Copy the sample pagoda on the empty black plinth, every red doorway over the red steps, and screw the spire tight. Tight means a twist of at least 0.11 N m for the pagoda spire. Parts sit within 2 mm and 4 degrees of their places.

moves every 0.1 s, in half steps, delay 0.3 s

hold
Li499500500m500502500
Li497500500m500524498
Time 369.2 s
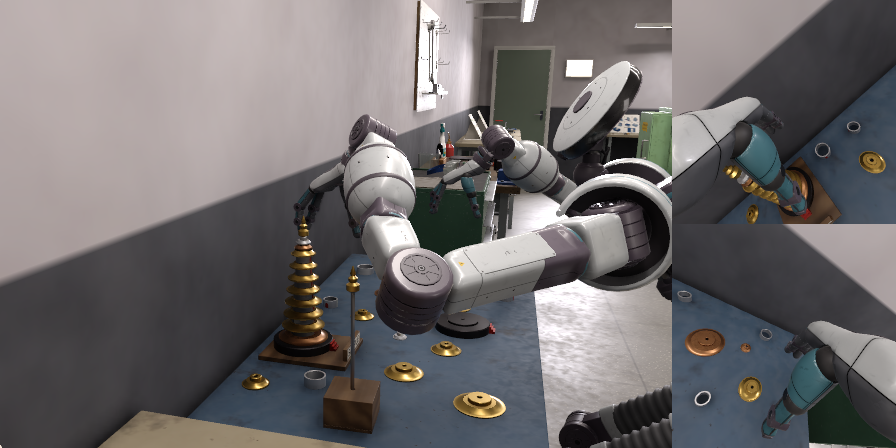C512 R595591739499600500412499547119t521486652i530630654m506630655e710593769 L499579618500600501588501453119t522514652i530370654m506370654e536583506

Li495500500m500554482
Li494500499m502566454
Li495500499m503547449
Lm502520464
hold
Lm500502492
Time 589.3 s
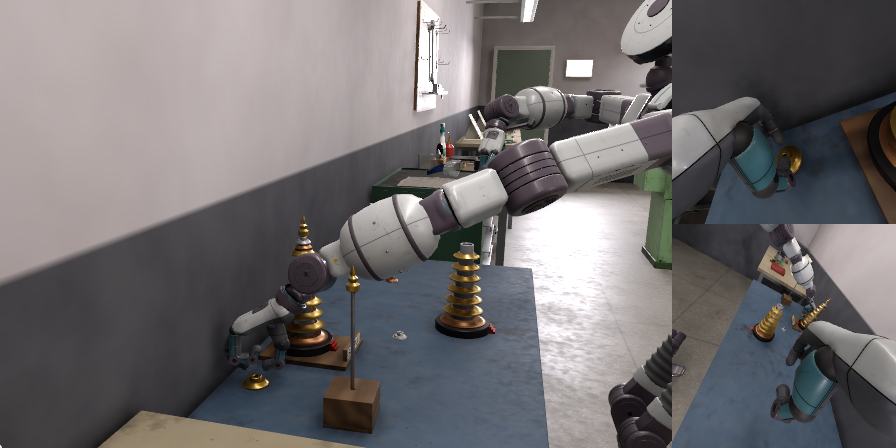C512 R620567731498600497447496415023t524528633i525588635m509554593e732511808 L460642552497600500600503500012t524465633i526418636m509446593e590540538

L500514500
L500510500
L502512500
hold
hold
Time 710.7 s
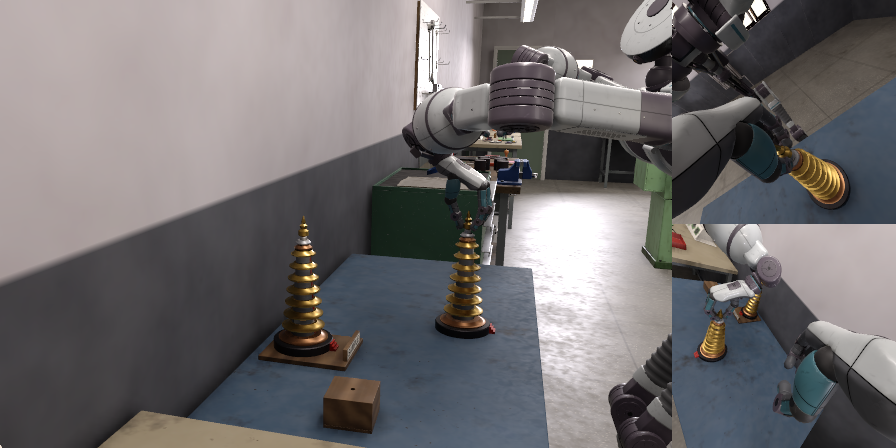C512 R615532713497600499405497468012t524535633i526581636m509554593e719494806 L583579634504600501409503541013t521459653i534424654m508427654e587502543

L502498500497574503500e498466537
L500498500499550502500e503460524
L500500498498528500500e505460521
L498498499498512500500t502484495i498508498m500507497
L498498500t502483495
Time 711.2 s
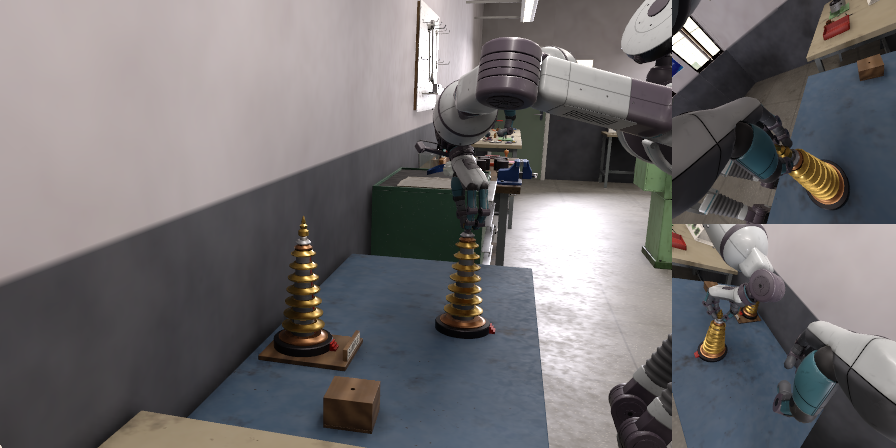C512 R615532713497600499405497468012t524535633i526581636m509554593e719494806 L584579635502600497471503596013t521459652i534423654m508427654e584489560

Lt502482495i498509498m500508497
Lt502482494
Lt501490497i499505498m500505498
Lt500499500i500500499m500501500
L498500499t500501500i500499500m500499500
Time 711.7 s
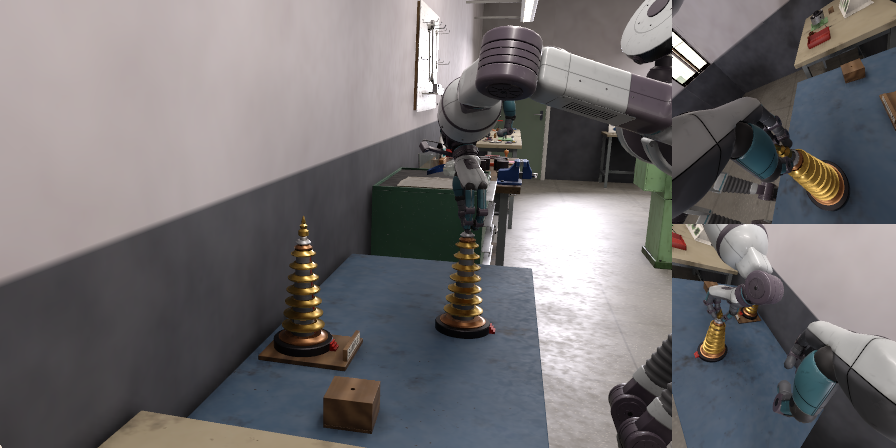C512 R615532713497600499405496468012t524535633i526581636m509554593e719494806 L584579635501600496476504597014t521459653i534423654m509427654e584486562

L498500499500498500500i500499500
Lt500500499i500499500m500499499
L498500500500496502500t500500499i500499500m500498500
L498500500500492502500t500504500i500495500m500495500
L498500499500486500500t500507500i500494500m500491500
L500500498500468500500i500496500m501490500e500506492
L500500498500442500500t500503500i500499500m501495500e502504483
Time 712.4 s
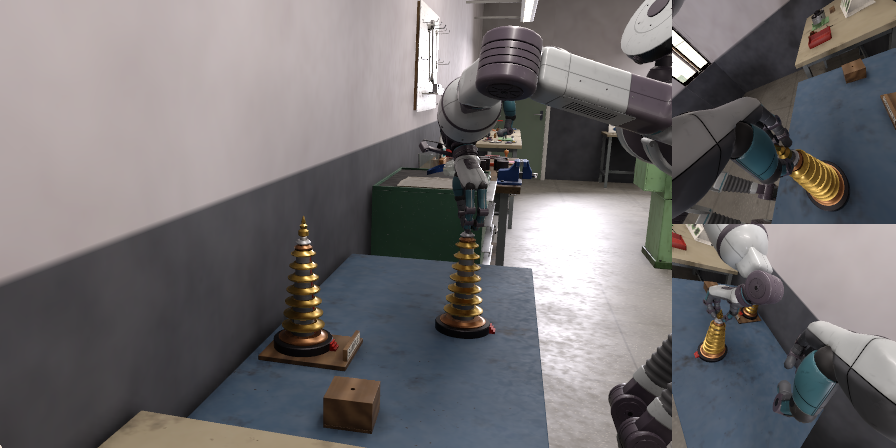C512 R615532713497600499405496468012t524535633i526581636m509554593e719494806 L584579634501600496475504597018t521461653i534421654m508425654e584486562

L498500499500420500500i500501500m501500500
L498502499502402500500m500502500e508518453
L497500497502392500500e514516437
L499500494501390498500e521514423
L501502494501390498500e529512411
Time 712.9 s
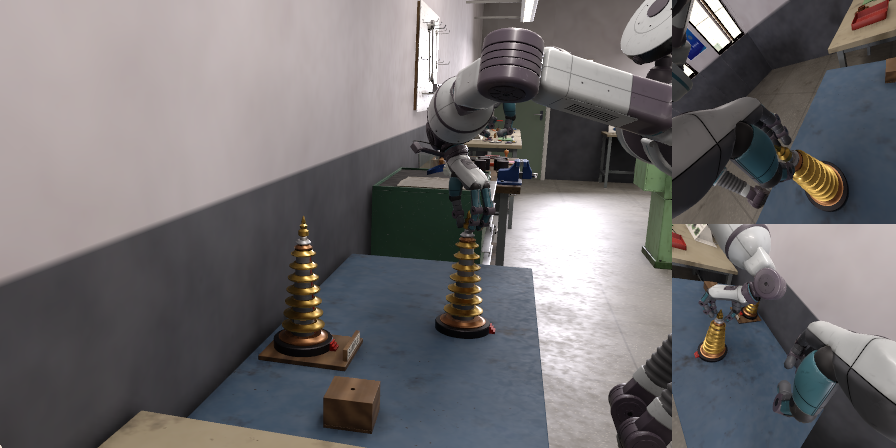C512 R615532713497600499405496468012t524535633i526581636m509554593e719494806 L584579634502600497432503573031t521467653i534416654m510416654e585489556

L501500496502388500500
L503500497502388500500
L503498495502390500500
L503498495502390500500
L503500495504392499500
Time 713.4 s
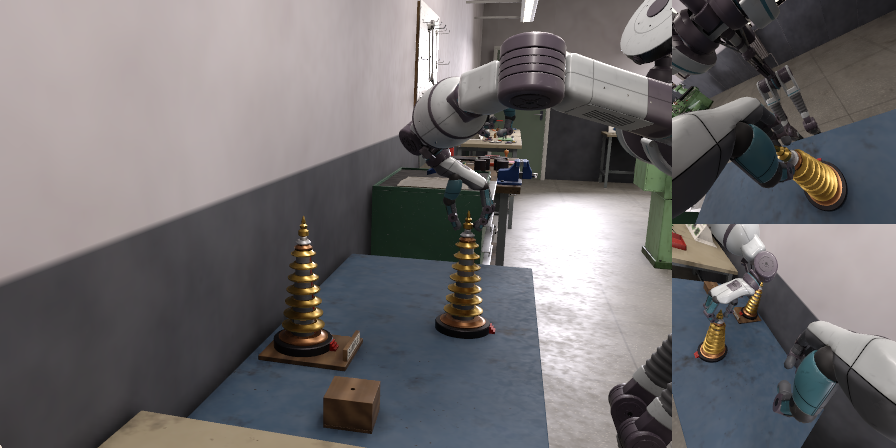C512 R615532713497600499405496468012t524535633i526581636m509554593e719494806 L584579634503600500402503481030t521467653i534417654m509417654e593492533

L503500497504398501500
L503498497502406501500e565504419
L504498499502418501500
L504500501504428501500e546500450
L502500501502436501500e534500468
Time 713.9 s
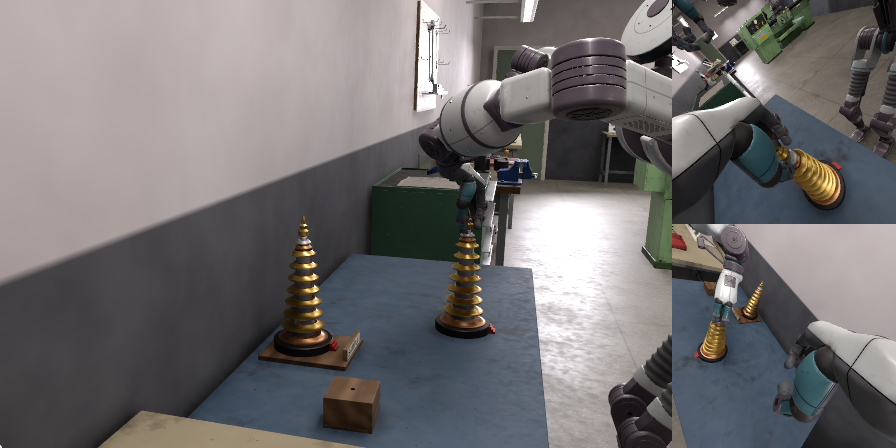C512 R615532713497600499405496468012t524535633i526581636m509554593e720494806 L584579633502600502459502409030t521467653i534417654m509417654e610494508

L502498500500442502500e526510471
L504500499500446502500e519522477
L502496501501448504500
L504502501500448502500
L502498501500444502500
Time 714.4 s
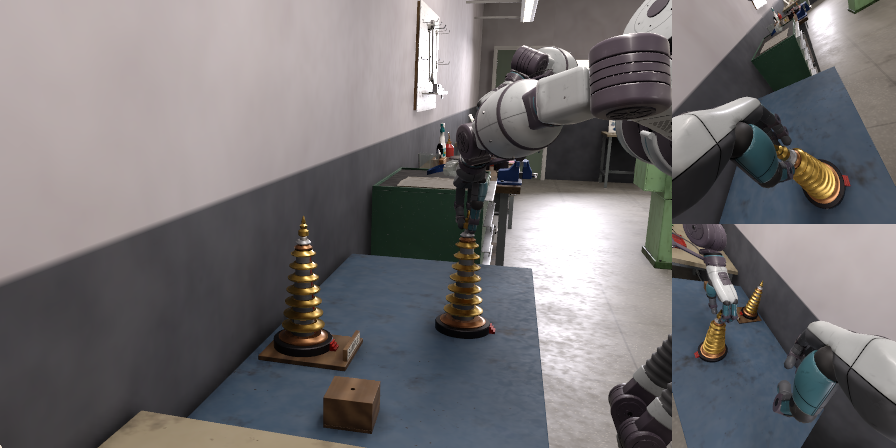C512 R615532713497600499405497468012t524535633i526581636m509554593e719494806 L584579633501600502515502401030t521467653i534417654m509417654e617495501

L500500502500440502500
L500500500500434502500
L500500500499426502500
L500498502499418504500e445492556
L501498506499416504500
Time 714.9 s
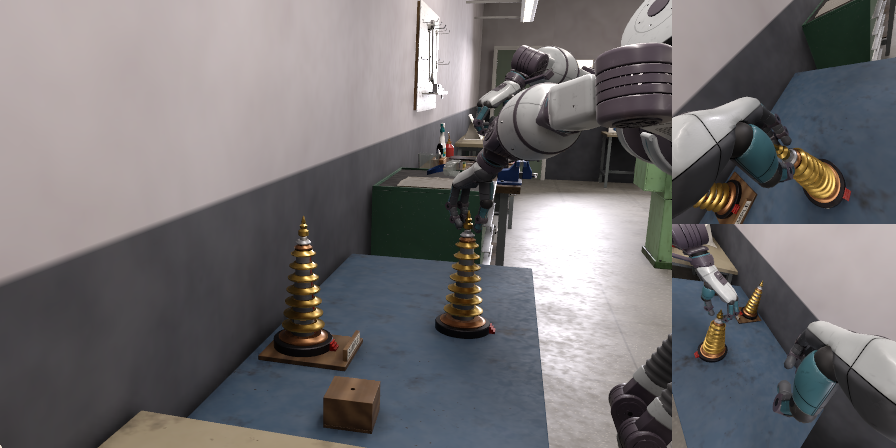C512 R615532713497600499405497468012t524535633i526581636m509554593e719494806 L585579633499600503565503424030t521467653i534417654m509417654e616498500

L501500506499420502500e429480590
L501498504496430501500
L500498502496450501500
L502502500496470501500
hold
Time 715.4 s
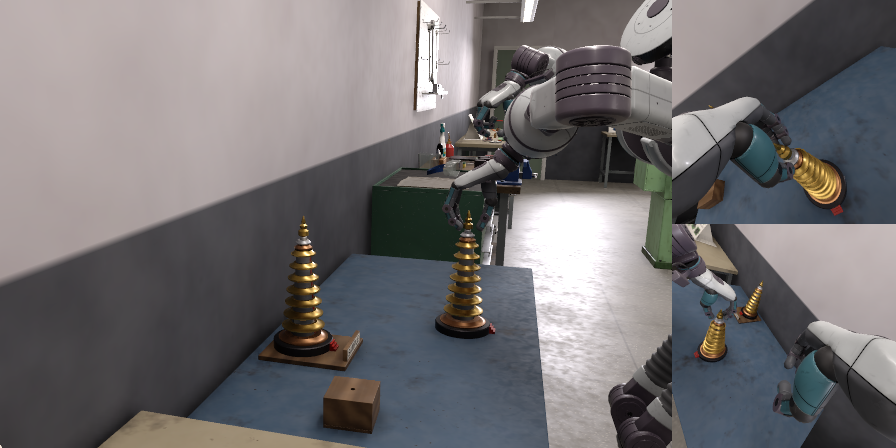C512 R615531713497600499405496468012t524535633i526581636m509554593e719494806 L585579633497600502599503486030t521467653i534417654m509417654e602496518

hold
hold
hold
Lt501499500i500502500m500503500
Lt501497500i500505500m500505500
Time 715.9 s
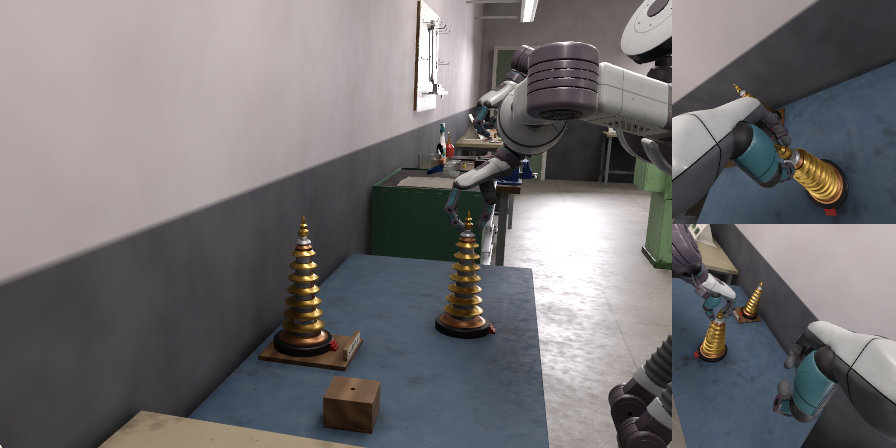C512 R615532713497600499405497468012t524535633i526581636m509554593e719494806 L585579633497600500600503505030t521467653i534417654m509417654e598495524

Lt500497501m500505500
Lt500497501i500505500m500505500
Lt500497500i499500500m500505500
Lt500495500m500505500
Lt500495500m500502500
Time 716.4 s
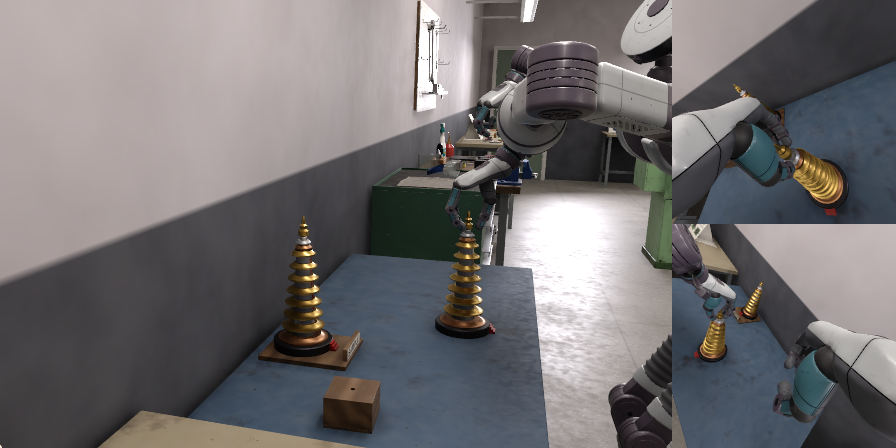C512 R615532713497600499405497468012t524535633i526581636m509554593e719494806 L585579633497600500600503505023t521465653i534421655m509422654e598495524

Lt500495500m500499500
Lt500498500
Lt500495498i500504499m500505498
Lt501489496i499507498m499509497
Lt501487496i499508498m499509497
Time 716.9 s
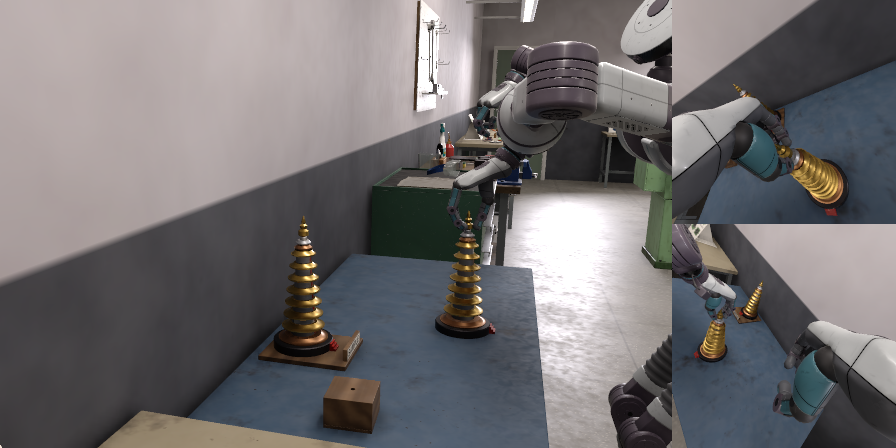C512 R615532713497600499405497468012t524535633i526581636m509554593e719494806 L585579633497600500600503505017t522459654i533420655m509424655e598495524

L500500502500502500500
L500498500500512500500
L500500500500528500500e522500464
L500500500500550500500
L502500500502568500500e559512419
L501500498502580500500t501487496
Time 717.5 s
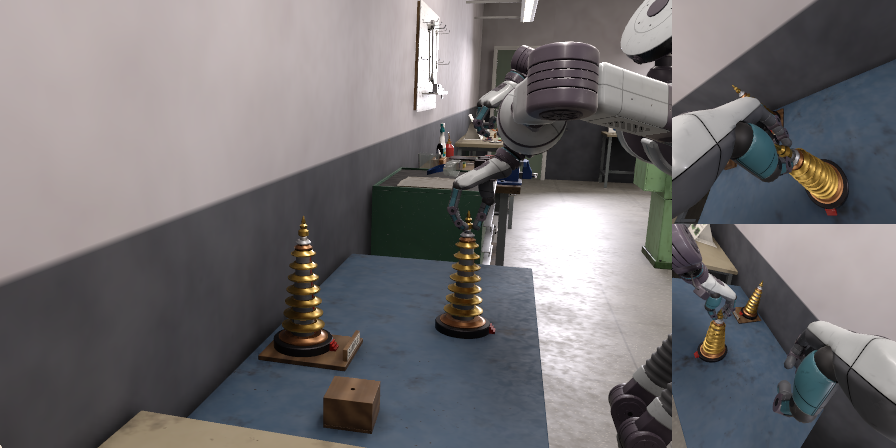C512 R615532713497600499405497468012t524535633i526581636m509554593e719494806 L585579633497600500600503499014t522458653i533421654m509427654e600495521

L501500498502584500500t502485495i499508498m500507497
L502502500503580497500t502483494i499509497m500508496e557510437
L502502500503574497500i499510497m500509496
L504502501503566497500
L504502501501560498500
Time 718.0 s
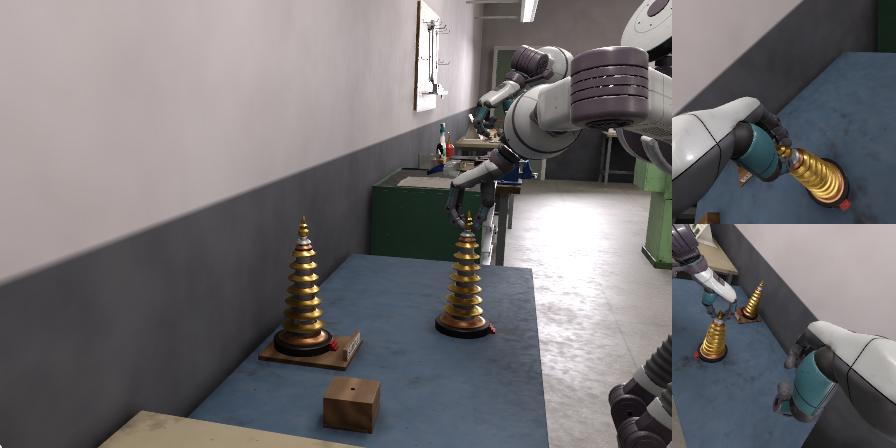C512 R615532713497600499405496468012t524535633i526581636m509554593e720494806 L584579633497600500583503444013t522458653i533421655m509427654e612498504

Re500500500 L504502501501556498500e504488499
L504500501501554498500e497504503
L504500501501554498500e491524504
L506502501501556496500
L506500501499562496500
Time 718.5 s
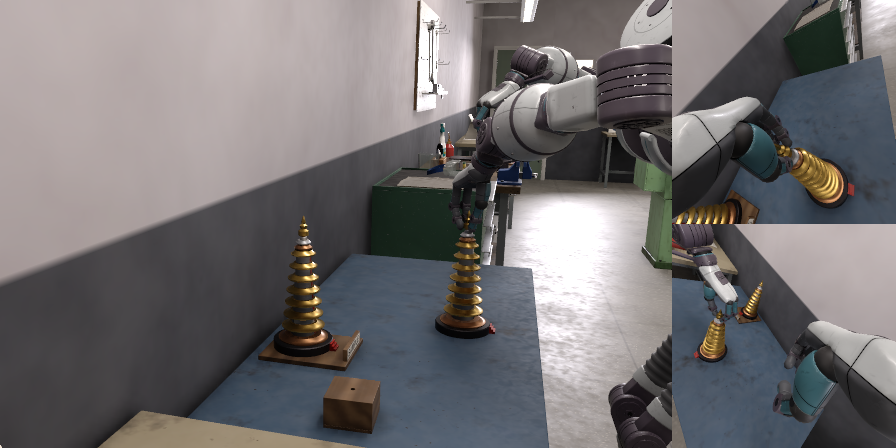C512 R615532713497600499405497468012t524535633i526581636m509554593e719494806 L584579633498600503532504405013t521458652i534422654m509427654e618497499

L506500501499568496500
L506502501499576496500
L506502501499584496500e445518556
L506502501497594497500
L506500501497602497500e429506590
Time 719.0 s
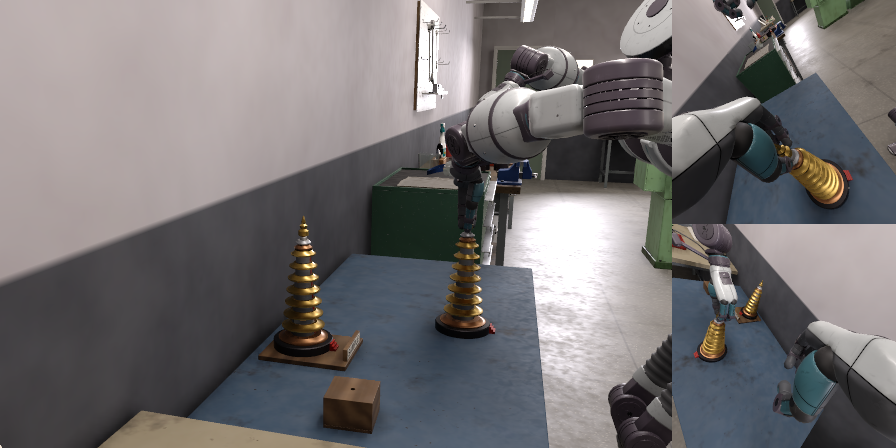C512 R615532713497600499405497468012t524535633i526581636m509554593e719494806 L583579633500600504477504403013t521458652i534422654m509427654e611504504

L506500501497606497500
L506500501498608499500e433496608
L506500501496608499500
L504500501496610499500e447480609
L504500499496610499500e455476607
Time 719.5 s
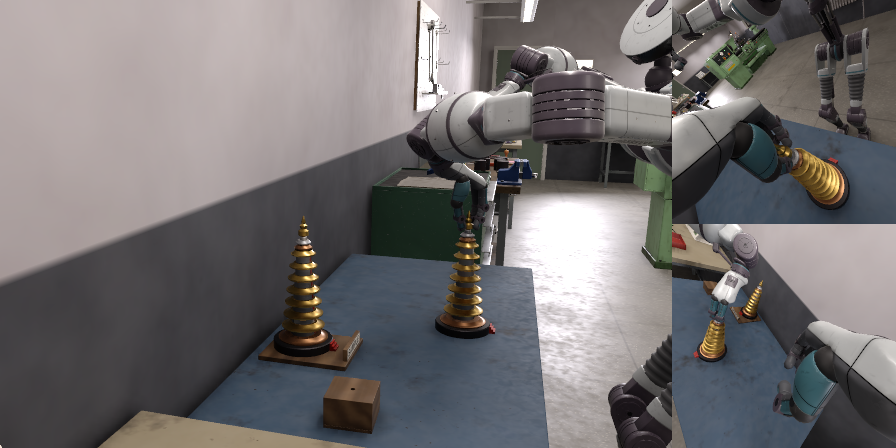C512 R615532714497600499405497468012t524535633i526581636m509554593e719494806 L583579634502600503410504456013t521458652i534423654m509427654e595506526

L504500499496610499500t498482494m500505497e465476596
L503500497496610501500e474472584
L503498497496608501500t495482494i498511497m500502499e486438579
L503498495496598501500e493436567
L501496496497586503500t494484495i498513496m501497502e500442551
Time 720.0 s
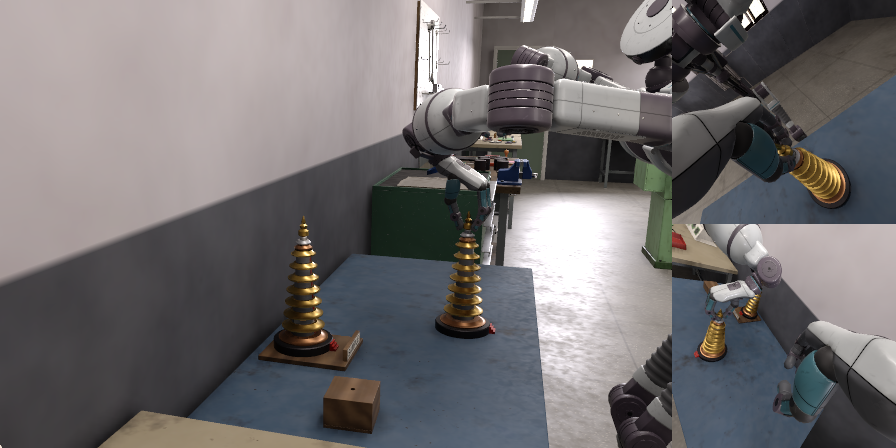C512 R615532714497600499405497468012t524535633i526581636m509554593e719494806 L584579635504600501414503551011t527458652i534421655m508432652e585501550

L501496494497562503500t496484495i498516495e504450534
L496496493497540503500
L494496493498520500500e503482512
L494498493t499484495i498518495
hold
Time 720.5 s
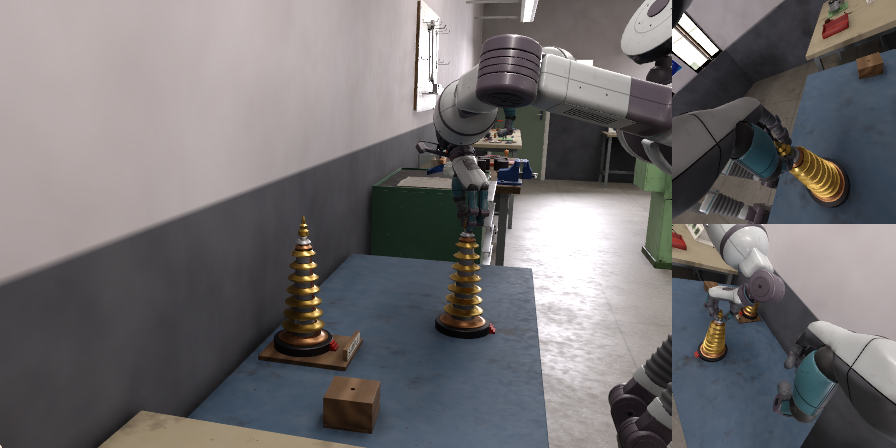C512 R616531714497600499405496468012t524535633i526581636m509554593e720494806 L585579635502600498470503595008t522456652i533419655m508436651e584488561

hold
Lt499488496i499514496m500496502
Lt500496499i500505499m500499501
Lt500501500i500499500m500499500
hold
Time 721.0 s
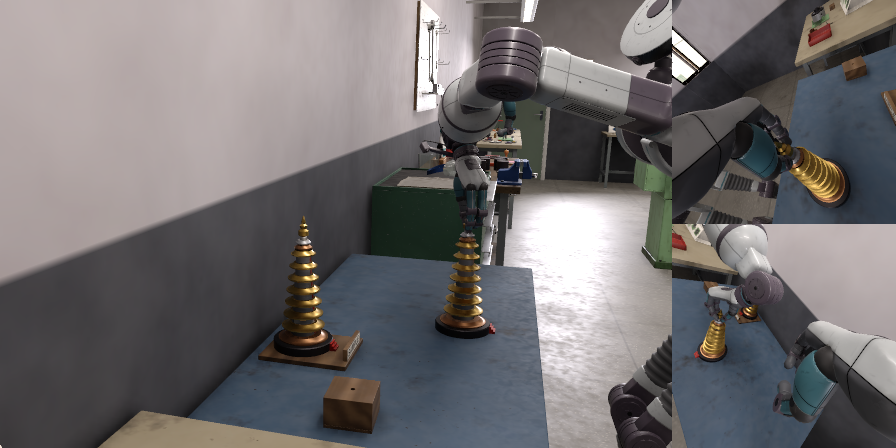C512 R616532713497600499405496468012t524535633i526581636m509554593e719494806 L585579635502600497475503597008t521456653i534419656m508437651e584487562

Li499499500m500497500
Lt500500499i499499500
Lt500502500i500497500m501494501
Lt501508500i500493499m501485502
Lt501512500i500492499m501479503
Lt500510500i500495499m501473504
Li500499500m501476503
Lt500502501i500502500m500494502
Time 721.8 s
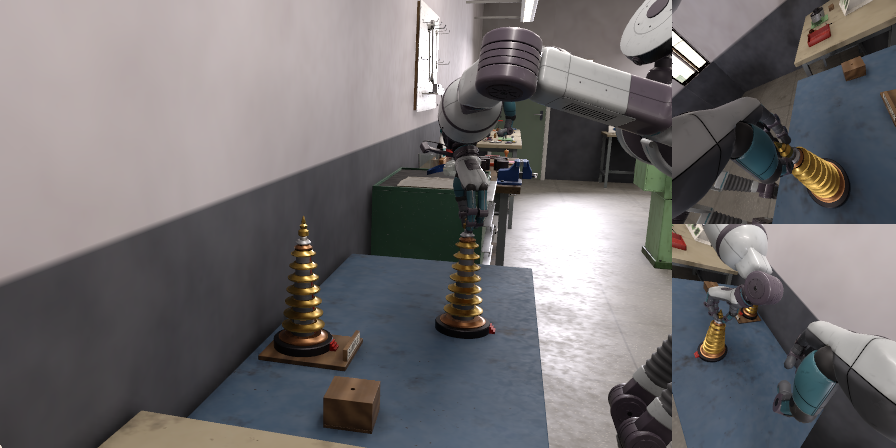C512 R616532714497600499405496468012t524535633i526581636m509554593e719494806 L585579635502600497476503597020t522462653i533413655m508431650e584487562

L502498501i500503500m500504501
L502492501i500503500m500508500
L500482500i500503500
L500468498
L500454498
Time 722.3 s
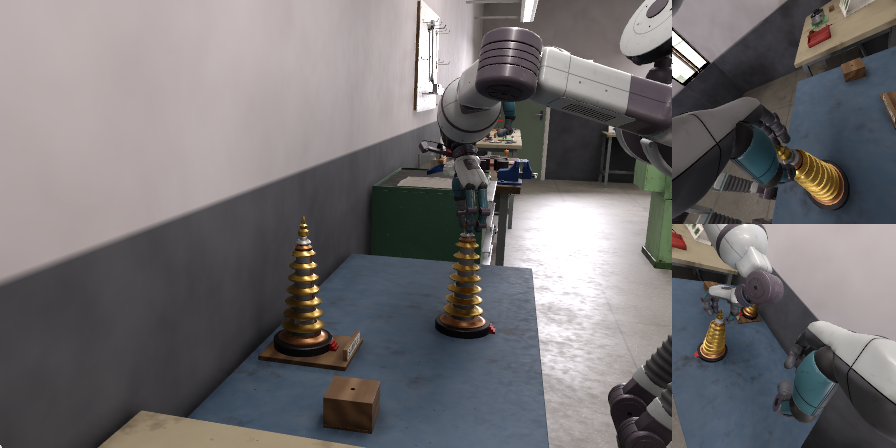C512 R615532713497600499405497468012t524535633i526581636m509554593e719494806 L584578635501600497476503597038t521470653i533412655m509412655e584487561

L500442500e513464493
L500436500500498500500e515460492
L504442491498488500500
L507456478498478500500
L510474465500464500500
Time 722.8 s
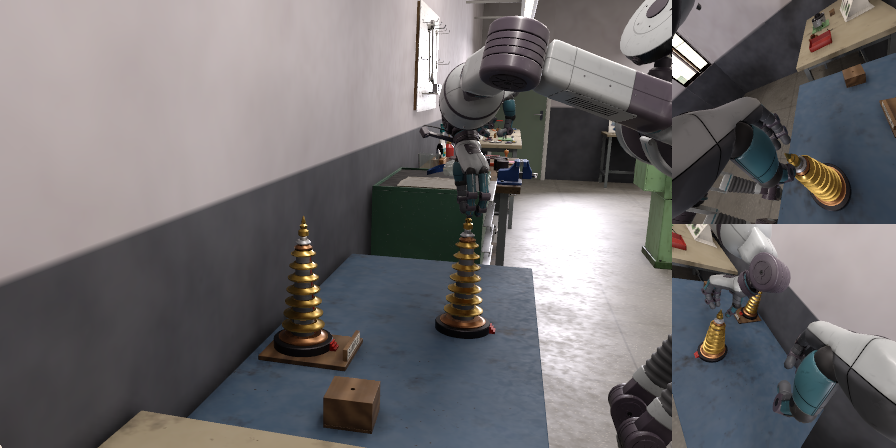C512 R615531713497600499405497468012t524535633i526581636m509554593e719494806 L584566634501600497475503597036t521470653i533414655m509414655e587480559

L513484452500452500500e519496442
L516492445500442498500e523498433
L519496442500438498500e528504424
L519496442500438500500e532506419
L521500440500438498500e537512413
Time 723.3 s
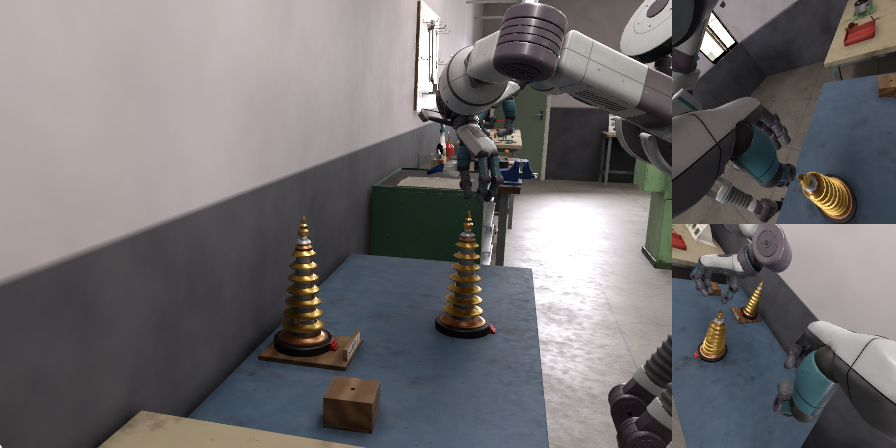C512 R615532713497600499405497468012t524535633i526581636m509554593e720494806 L587559626501600497447503585036t521470653i533414655m509414655e591477551

L519498440500438498500e543514410
L519500440500438498500e548520407
L519496442500438498500e556522403
L521498440500438498500e562526404
L519498440500438500500e570528404
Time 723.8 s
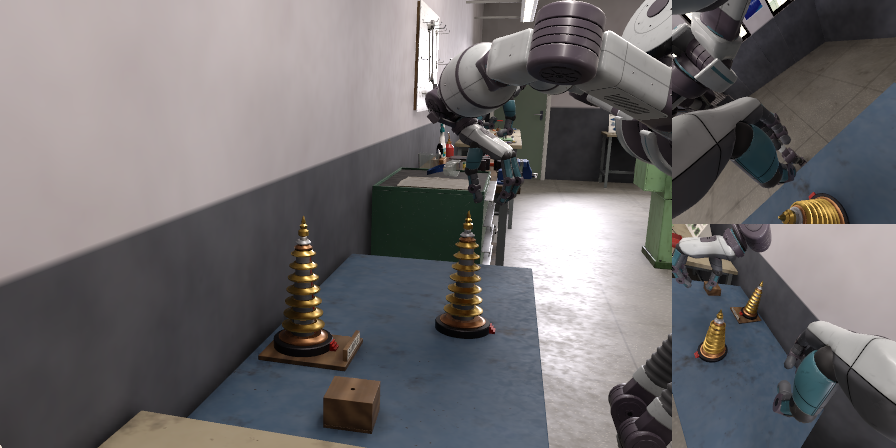C512 R615532713497600499405496468012t524535633i526581636m509554593e720494806 L592558611503600498410503543036t521470653i533414655m509414655e600479529

L521498442500438500500e575548400
L521498442500440500500e581566399
L519496442502440500500
L518498446501446498500
L514498456500454498500
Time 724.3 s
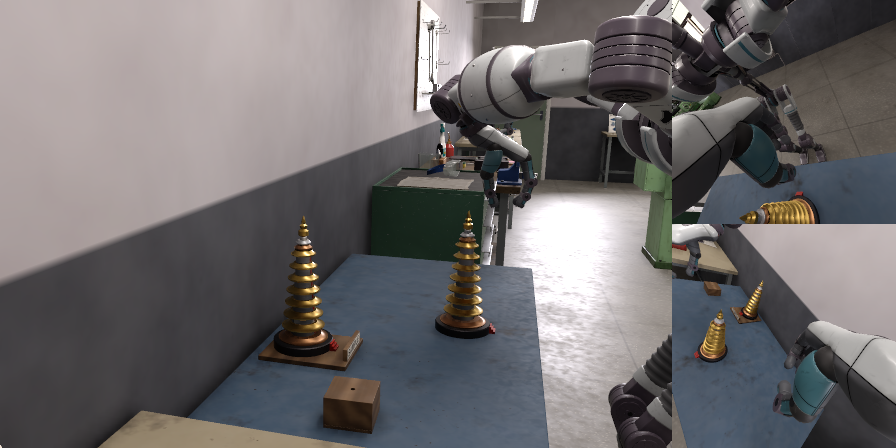C512 R615532713497600499405496468012t524535633i526581636m509554593e720494806 L598557594503600500402503482036t521470653i533414655m509414655e621491498

L510500471500466500500
L506500482500478500500e537532473
Le514522489
hold
hold
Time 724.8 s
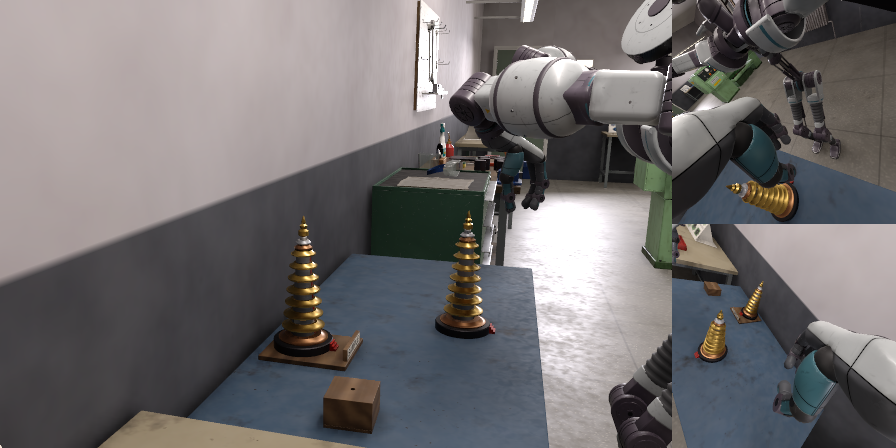C512 R615531713497600499405496468012t524535633i526581636m509554593e720494806 L601557584503600502415503448036t521470653i533414655m509414655e637501484

L500500500
hold
hold
hold
hold
